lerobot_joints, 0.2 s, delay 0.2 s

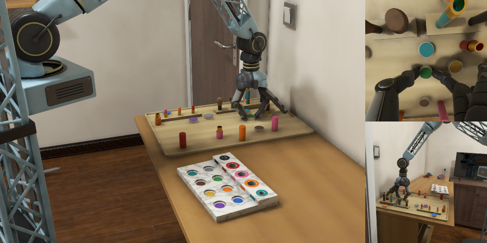R joints 16 57 3 90 -5 32 22, 774 -178 30, 2 -1 -100, 85 -52 2, 29, tips 0 -28 175, 30 121 160, 0 24 177, -30 121 160. Torso joints 608. Camera -385 -1217 690, 57 72 -41, 77 -64 -4
{"j1.pos": 16.1, "j2.pos": 56.6, "j3.pos": 3.2, "j4.pos": 90.1, "j5.pos": -5.5, "j6.pos": 32.3, "j7.pos": 21.5, "grip.pos": 19, "thumb_x.pos": 0.0, "thumb_y.pos": -27.8, "thumb_z.pos": 175.4, "index_x.pos": 30.3, "index_y.pos": 121.4, "index_z.pos": 159.7, "middle_x.pos": 0.0, "middle_y.pos": 24.4, "middle_z.pos": 177.1, "ring_x.pos": -30.3, "ring_y.pos": 121.4, "ring_z.pos": 159.7, "t1.pos": 608.4}

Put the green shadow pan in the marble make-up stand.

{"j1.pos": 16.4, "j2.pos": 53.2, "j3.pos": 2.8, "j4.pos": 92.3, "j5.pos": -4.7, "j6.pos": 33.4, "j7.pos": 22.4, "grip.pos": 9, "thumb_x.pos": 0.0, "thumb_y.pos": -17.8, "thumb_z.pos": 172.4, "index_x.pos": 30.3, "index_y.pos": 108.9, "index_z.pos": 169.3, "middle_x.pos": 0.0, "middle_y.pos": 11.9, "middle_z.pos": 173.1, "ring_x.pos": -30.3, "ring_y.pos": 108.9, "ring_z.pos": 169.3, "t1.pos": 608.4}
